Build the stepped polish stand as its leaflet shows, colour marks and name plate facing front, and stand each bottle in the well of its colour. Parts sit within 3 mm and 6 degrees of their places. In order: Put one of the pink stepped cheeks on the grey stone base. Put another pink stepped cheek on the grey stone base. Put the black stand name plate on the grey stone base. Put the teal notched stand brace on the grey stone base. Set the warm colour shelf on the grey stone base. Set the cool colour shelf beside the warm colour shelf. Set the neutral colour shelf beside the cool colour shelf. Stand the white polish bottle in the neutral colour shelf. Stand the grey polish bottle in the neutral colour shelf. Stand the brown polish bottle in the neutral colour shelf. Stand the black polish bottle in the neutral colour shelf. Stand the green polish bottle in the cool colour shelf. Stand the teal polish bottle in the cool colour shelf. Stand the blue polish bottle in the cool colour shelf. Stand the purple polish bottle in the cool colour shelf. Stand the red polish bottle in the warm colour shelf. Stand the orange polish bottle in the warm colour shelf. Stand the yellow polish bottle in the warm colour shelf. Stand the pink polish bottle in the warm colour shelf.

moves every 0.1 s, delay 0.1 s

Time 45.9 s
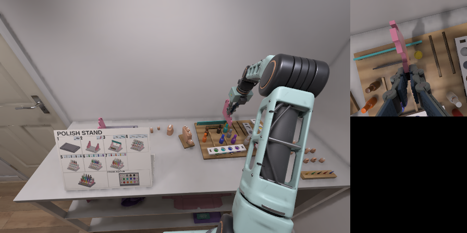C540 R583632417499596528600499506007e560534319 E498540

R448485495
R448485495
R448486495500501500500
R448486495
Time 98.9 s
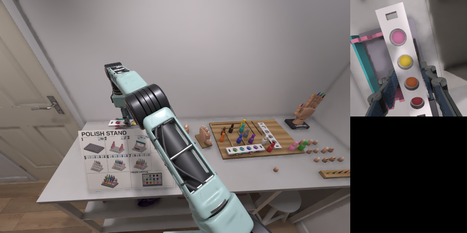C540 R438630396501600500503500400043e483553321 E498540

hold
hold
R496504501
R492510501
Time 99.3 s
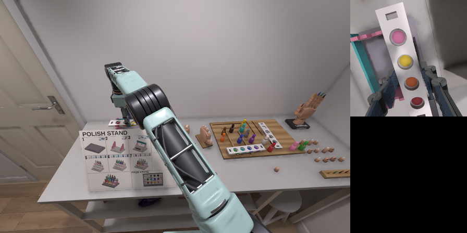C540 R437630396501600500503500400043e482553321 E498540

R493523501
R495534501
R498543501
R499545500501499501500
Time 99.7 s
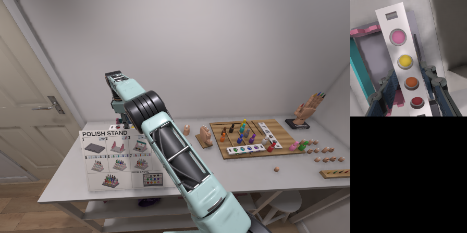C540 R435642397501600500503500400043e480558323 E498540

R499537500
R500523500
R500510500
hold
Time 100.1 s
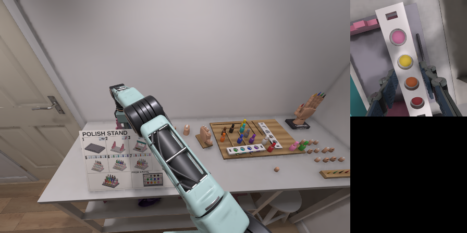C540 R435656397501600501504501400043e479563324 E498540

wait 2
R500500500
R500501500
R499502501
R499503502501500500500
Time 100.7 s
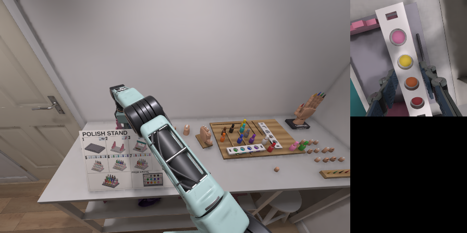C540 R435656397501600501504501400043e479563324 E498540

R500503501
R500503500
R500502500
R500502500
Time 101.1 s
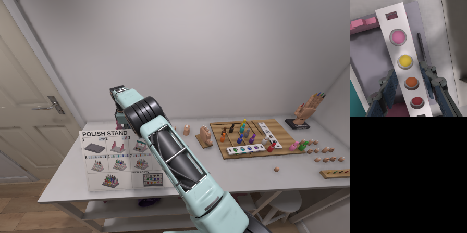C540 R434658397501600502504502400043e478564324 E498540

R500502500
R500503500
R500503500
R500503500
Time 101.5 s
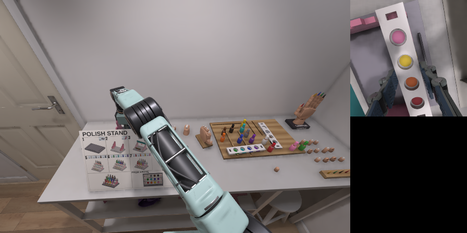C540 R434659397501600502504502400043e478564324 E498540

R500504500
R500504500
R500504500
hold
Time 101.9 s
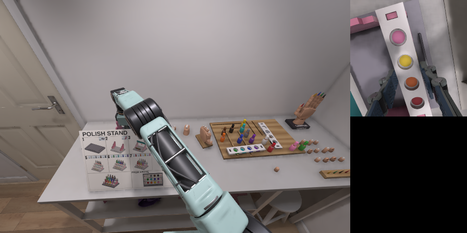C540 R434661397501600501504501400043e478565325 E498540

R500501500
hold
hold
R500501500500500500510
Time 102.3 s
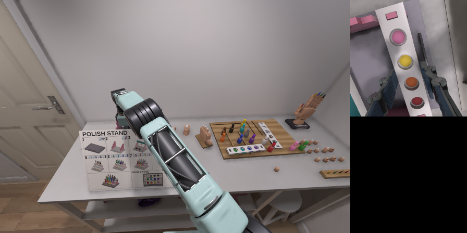C540 R434661397501600501504501400043e478566325 E498540

hold
hold
hold
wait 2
R502490500
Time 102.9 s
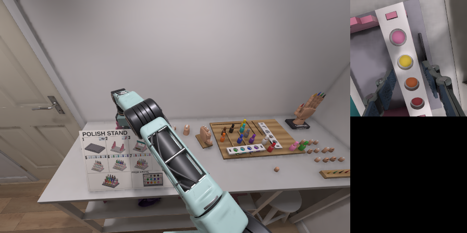C540 R434662397501600501504501400053e478566325 E498540

R507479499
R520471498
R532469496500500501505
R541468495499499502500
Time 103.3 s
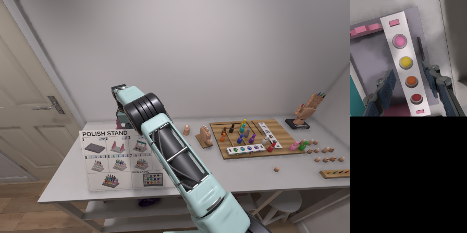C540 R438654397500600502504502400053e481558323 E498540

R545469494499499502500
R547472494499499502500
R547474495
R549477495499499502500
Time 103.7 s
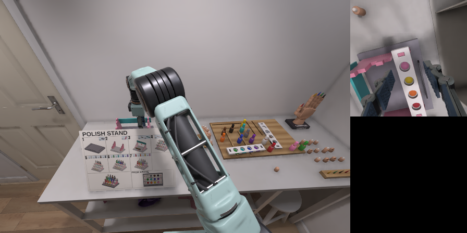C540 R457641394497600501505502400058e492539318 E498540

R550480494499499502500
R551484494499499502500
R552486494499499502500
R553490494499499502500
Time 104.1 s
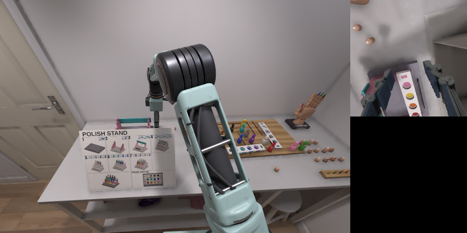C540 R479632391493600501506501400058e505527313 E498540

R553492495499499502500
R554494494499499502500
R554496494499499502500
R554498494499500502500
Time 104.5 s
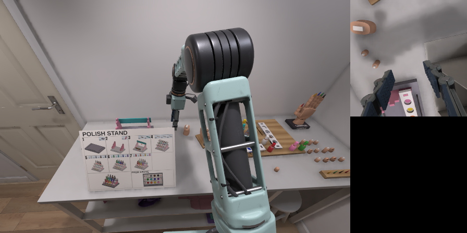C540 R503628388489599500508501400058e517521309 E498540

R554499495499500502500
R555501494499499502500
R554502494500499503500
R554503494500499503500
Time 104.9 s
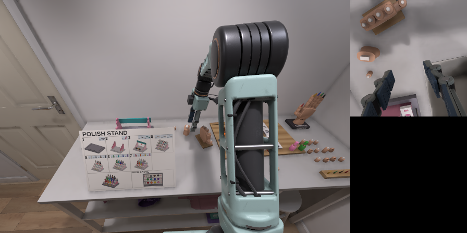C540 R527628385485599499509500400058e527519308 E498540

R554504494499499502500
R554506495499499502500
R554508495500500502500
R554510494500500502500
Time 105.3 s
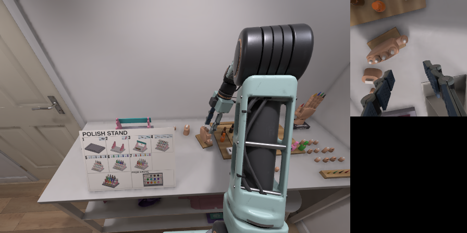C540 R550629382481598498510500401058e538520310 E498540

R552511494499499502500
R552515495499499503500
R551518494
R552520494500499502500
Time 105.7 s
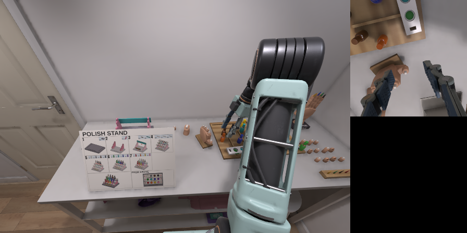C540 R573635379477597497511500401058e550526315 E498540

R549521495500499502500
R547524495500500502500
R542523495500500501500
R531519496
